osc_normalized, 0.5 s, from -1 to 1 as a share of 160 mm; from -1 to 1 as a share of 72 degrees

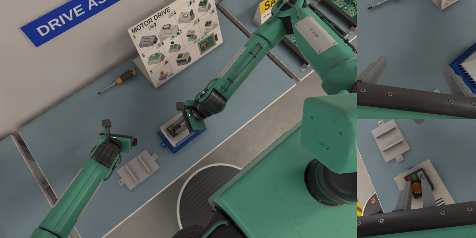R 412 36 126, 20 55 -81, 94 -34 0, 19. L 531 215 115, 44 -46 -77, -71 -70 1, 110. Base. Camera 174 228 1064, 27 -22 -94, -62 -79 1

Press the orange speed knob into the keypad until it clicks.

[-0.001, 0.005, -0.059, 0.000, 0.000, 0.000, 0.86, -0.001, -0.002, 0.001, 0.000, 0.000, 0.000, -0.99, 0.000, 0.000, 0.000]
